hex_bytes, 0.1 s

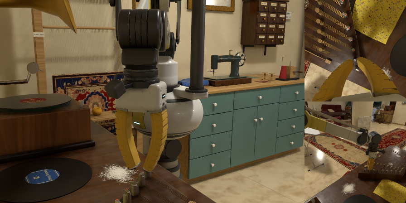R -20 242 542, 0 100 0, -94 0 33, 13. Camera 343, 0 20 98, 100 0 0

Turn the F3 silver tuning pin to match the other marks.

80780B844800801823E44
